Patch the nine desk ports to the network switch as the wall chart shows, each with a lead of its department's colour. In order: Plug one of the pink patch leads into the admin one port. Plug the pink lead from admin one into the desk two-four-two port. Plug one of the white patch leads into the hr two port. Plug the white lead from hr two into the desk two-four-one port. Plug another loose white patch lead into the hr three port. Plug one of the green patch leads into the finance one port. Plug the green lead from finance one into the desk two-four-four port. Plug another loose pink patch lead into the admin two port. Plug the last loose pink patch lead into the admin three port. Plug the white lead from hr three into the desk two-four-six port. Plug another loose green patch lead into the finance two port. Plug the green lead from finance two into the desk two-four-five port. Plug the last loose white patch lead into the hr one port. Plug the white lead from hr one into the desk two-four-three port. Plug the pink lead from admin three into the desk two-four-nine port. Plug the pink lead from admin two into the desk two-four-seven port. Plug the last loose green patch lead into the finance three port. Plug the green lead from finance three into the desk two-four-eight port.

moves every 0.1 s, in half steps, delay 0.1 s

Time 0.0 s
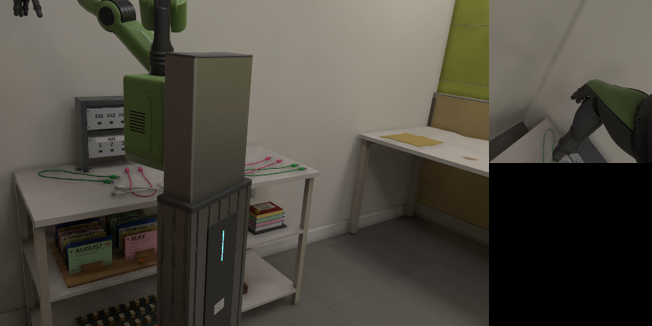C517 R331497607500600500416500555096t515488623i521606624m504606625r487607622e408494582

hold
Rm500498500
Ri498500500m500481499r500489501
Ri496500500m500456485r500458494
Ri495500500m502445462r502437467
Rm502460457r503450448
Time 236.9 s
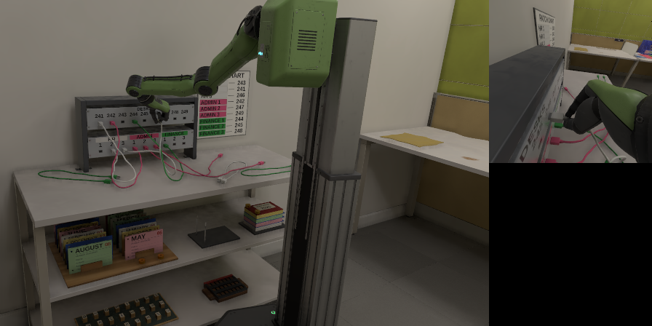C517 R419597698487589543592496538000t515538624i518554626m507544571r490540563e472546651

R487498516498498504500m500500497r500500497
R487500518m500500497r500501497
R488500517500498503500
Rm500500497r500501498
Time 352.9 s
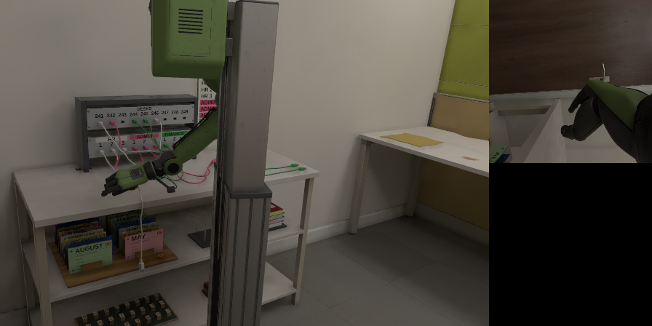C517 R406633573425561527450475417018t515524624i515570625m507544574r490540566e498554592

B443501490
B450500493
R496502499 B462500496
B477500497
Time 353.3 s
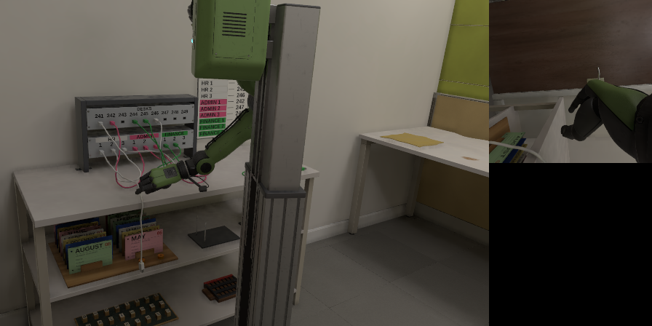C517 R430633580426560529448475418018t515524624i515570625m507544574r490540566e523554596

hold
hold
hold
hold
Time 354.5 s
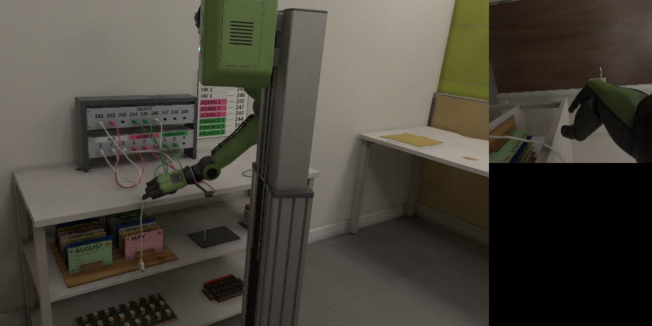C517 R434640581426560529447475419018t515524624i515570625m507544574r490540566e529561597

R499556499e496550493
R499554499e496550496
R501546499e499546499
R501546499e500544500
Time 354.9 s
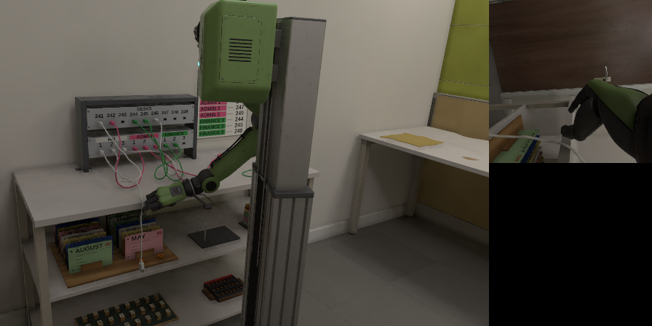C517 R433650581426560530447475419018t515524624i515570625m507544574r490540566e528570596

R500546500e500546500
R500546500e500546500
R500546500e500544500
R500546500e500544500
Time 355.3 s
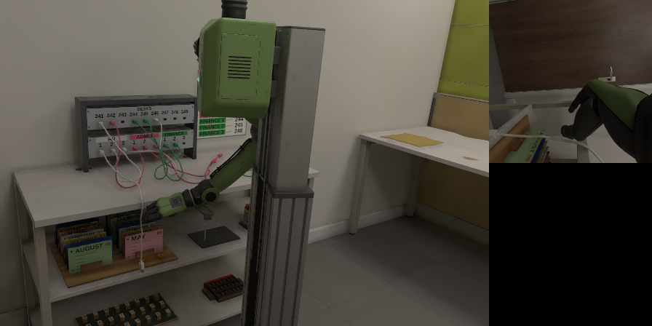C517 R434660581426560530447475419018t515524624i515570625m507544574r490540566e528579596

R500548500e499546499
R500546500e500546500
R499546499e499546499
R500548500e499546499
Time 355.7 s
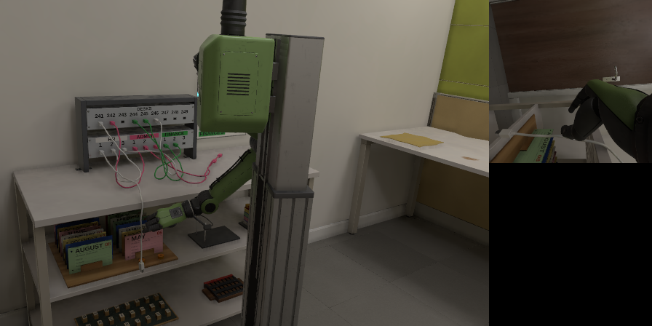C517 R433670581426560530447475419018t515524624i515570625m507544574r490540566e528589596

R500546500e499546499
R501546499e500544500
R501546499e500546500
R500546500e500546500
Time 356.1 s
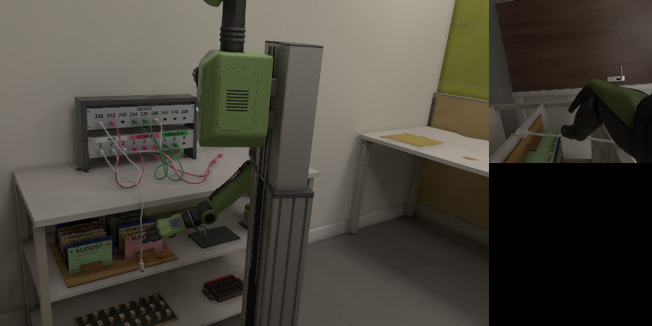C517 R434680581426560530447475419018t515524624i515570625m507544574r490540566e528599596

R500538500e503542503
R500530500e506536506
R500520500e503524503
hold
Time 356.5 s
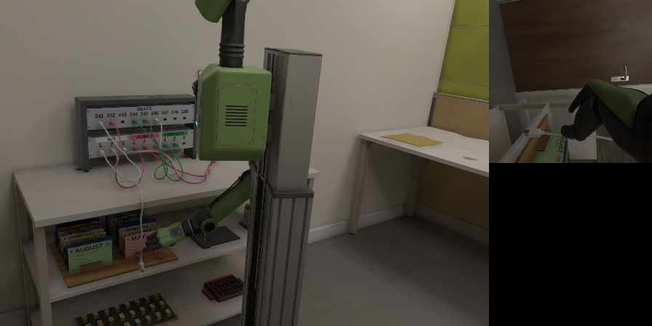C517 R434688581426561529447475419018t515524624i515570625m507544574r490540566e529608597

hold
hold
hold
R507522498507500496500
R514544497515502490500
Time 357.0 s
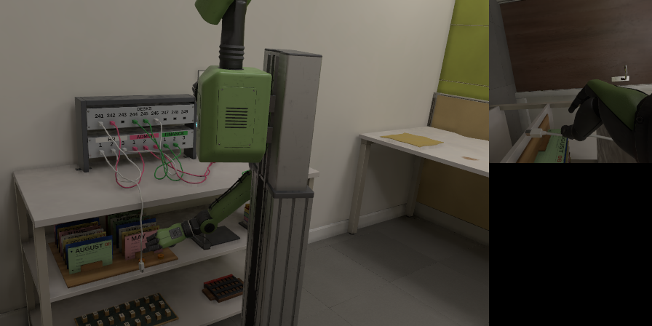C517 R434688581426560529448475419018t515524624i515570625m507544574r490540566e529609597

R514556497519502485500
R507558501519500485500
R496548507514500491500
R487532510507500496500
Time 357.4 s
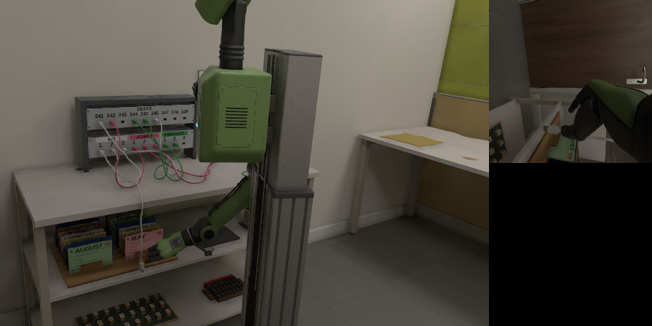C517 R436698581431562537445490417018t515524624i515570625m507544574r490540566e527613592

R490516507503500497500
hold
hold
hold
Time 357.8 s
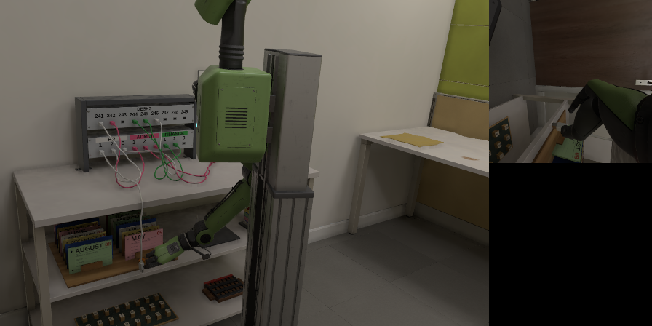C517 R434703582433563539445494417018t515524624i515570625m507544574r490540566e523615591

R502500504490504499500
R503500511479510499500
R505500515469514498500
R506502517463516495500
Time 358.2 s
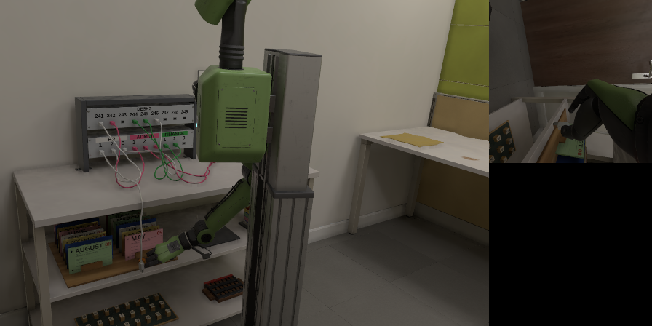C517 R435703583435567536442486420018t515524624i515570625m507544574r490540566e523615592

R506502517457518492500
R506500517453520491500
R505498515450520491500
R505498515452522490500
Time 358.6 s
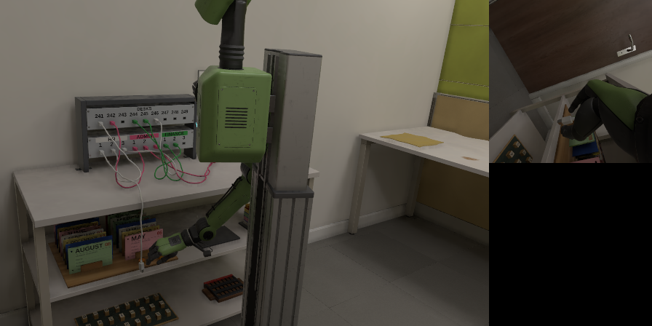C517 R437703587444581518429464440018t515524624i515570625m507544574r490540566e522613598

R503498517452522490500
R502498516452522487500
R500498514452522487500
R500498514453522485500
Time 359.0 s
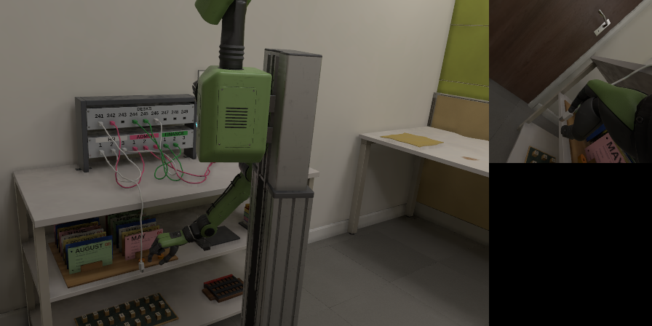C517 R437703589451587499419455463018t515524624i515570625m507544574r490540566e520612602

R499496513454522484500
R499496513454524484500
R496498513456524483500
R495498514456526483500
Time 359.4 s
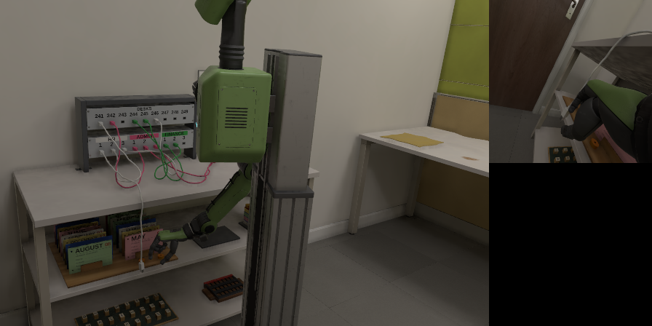C517 R438702591460588474409458497018t515524624i515570625m507544574r490540566e519611606

R493500513456528480500
R493500513459528480500
R492500511459530480500
R492502511461530480500
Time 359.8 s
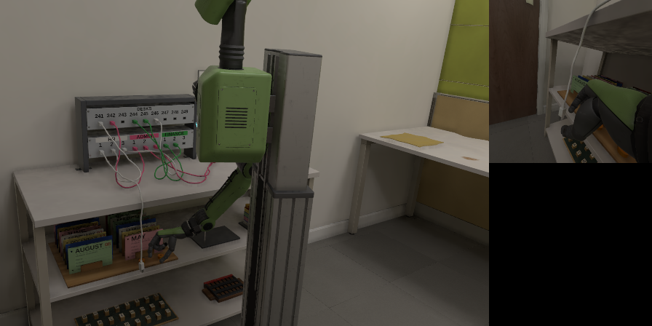C517 R437702593465583457407472523018t515524624i515570625m507544574r490540566e518611608

R490502513464530480500
R490504513466530481500
R492504511471526484500
R492504509478522485500
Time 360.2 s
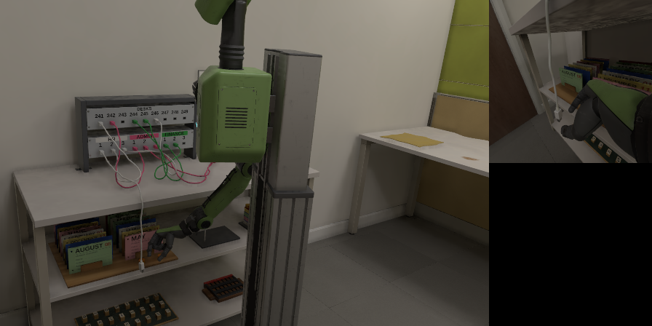C517 R435702595465575444412495548018t515524624i515570625m507544574r490540566e516610609

R494502506483518489500
R496502504489512492500
R497502503496506496500
R497502500499502499500
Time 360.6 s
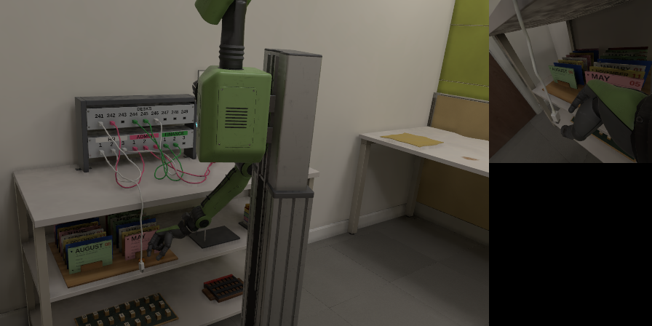C517 R434702597464571440418507557018t515524624i515570625m507544574r490540566e516610610

hold
hold
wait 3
R491506495500502500500t500498500i500502500
R481514488501504499500
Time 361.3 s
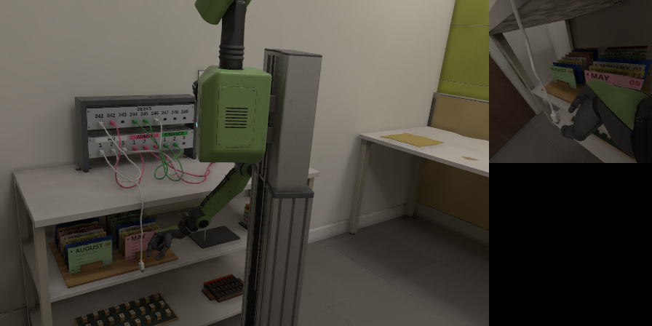C517 R434703596464571440419507558018t515524624i515570625m507544574r490540566e516610610

R473520482501504499500
R473520479501504499500
R476514479501502499500
R481510482501502499500
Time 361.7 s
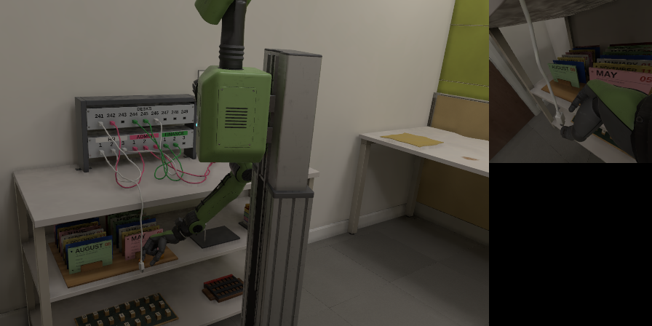C517 R428706593462572442421507561020t515522624i515571625m506544574r490540566e512614605

R487506485
R490504487
R493502493
hold
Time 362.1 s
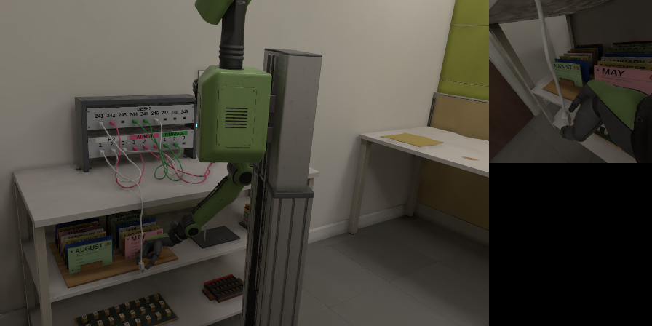C517 R425708590462572443421507561020t515522624i515572625m506544574r490540566e510617602

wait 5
Rt500505500i500495500
hold
Ri500495500
Rt500504500i500495500
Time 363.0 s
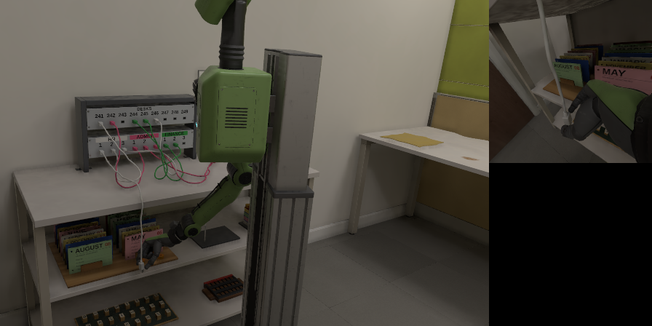C517 R425708590462573443421507561015t515526624i515568625m506544574r490540566e510617602

Ri500495500
Rt500503500i500495500
Rt500504500i501495500
Ri501495500
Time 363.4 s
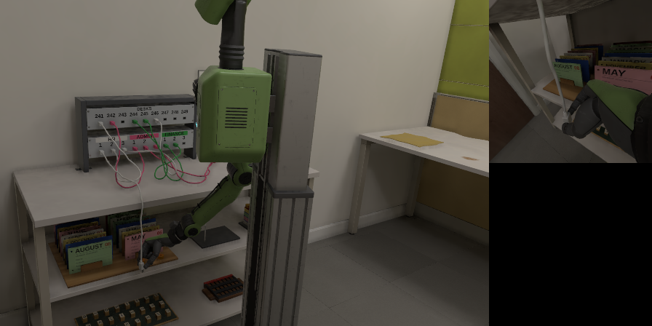C517 R425708590462573443421507561009t515530624i515562626m506544574r490540566e510617602

Rt500504500i501495500
Rt501506498i501493497
Rt502520493i503480492m500499497r500500498
Rt504532486i506470484r500500497
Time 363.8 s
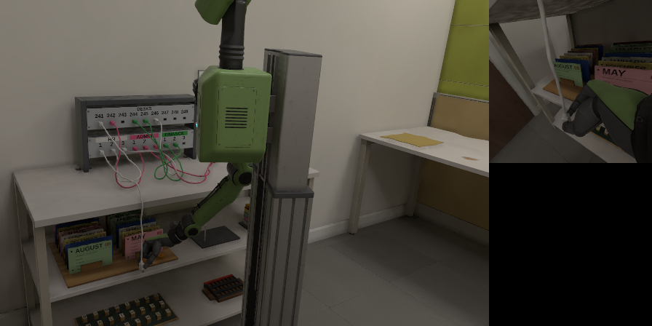C517 R425708590462573443421507561005t515532624i516558625m506544574r490540566e510617602

Rt504534483i506468482m500500497r500500497
Rt504534483i507468482m500500497r500500497
R507492496t504534484i507467482m500500497r500500497
R515480487499498499500m500500497r500500497
